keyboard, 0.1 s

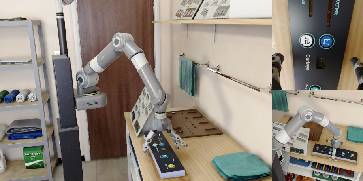R 112 673 1319, 1 100 0, 99 -1 15, 152, tips 0 -90 176, 30 124 157, 0 88 178, -30 125 157. Base. Camera 738, -1 26 97, 100 4 0

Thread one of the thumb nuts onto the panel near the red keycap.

> d1 r10 w1 x19 thumb 0 1 0 middle 0 -2 -1
